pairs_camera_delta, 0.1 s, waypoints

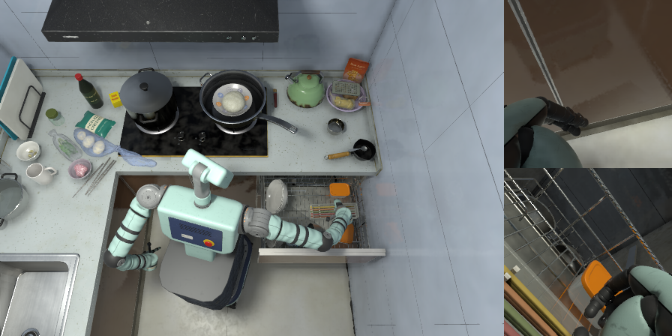R 471 226 1914, 8 39 92, 1 -92 39, 5, tips 15 27 90, 15 52 91, 6 36 62. L -563 465 1909, 26 -18 95, 88 -35 -31, 81, tips 13 10 103, 18 -89 104, 3 -89 105. Base. Camera 2390, 0 -42 -91

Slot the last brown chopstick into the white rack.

R: position x=+0 y=+0 z=+1 rotation rx=+0.0 ry=-0.1 rz=+0.1 grip=-1 thumb thumb_x=+1 thumb_y=+0 thumb_z=+0 middle middle_x=+0 middle_y=+0 middle_z=-1 | L: position x=+0 y=+0 z=+0 rotation rx=-0.1 ry=+0.3 rz=+0.1 | base forward=+0 left=+0 turn_left=+0.0
